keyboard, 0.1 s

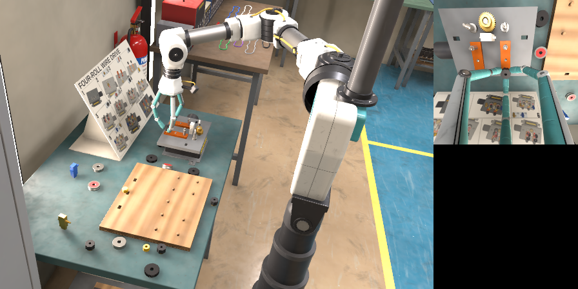R -72 821 1257, 0 100 0, -67 0 -74, 19, tips 0 -17 199, 14 7 199, -13 8 199. Camera 918, 7 57 82, 99 -12 0

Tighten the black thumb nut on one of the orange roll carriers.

> e1 x15
